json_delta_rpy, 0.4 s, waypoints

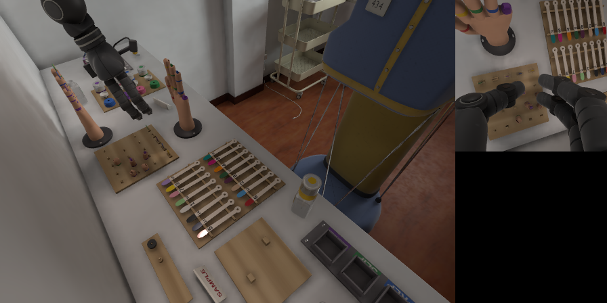R 798 -245 971, -22 21 -95, 17 97 17, 18, tips 0 -21 177, 15 20 178, -15 19 178. Base. Camera 853 332 1365, -32 -58 -75, -85 53 -5

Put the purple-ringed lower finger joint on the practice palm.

{"arm": {"position": {"x": 50.3, "y": 11.9, "z": -57.8}, "rotation": {"roll": 0.7, "pitch": 2.4, "yaw": -25.7}, "grip": 0.11, "thumb": {"thumb_x": 0.0, "thumb_y": 0.0, "thumb_z": 0.1}, "index": {"index_x": 0.0, "index_y": 0.4, "index_z": 0.1}, "middle": {"middle_x": 0.0, "middle_y": 0.0, "middle_z": -0.1}}}
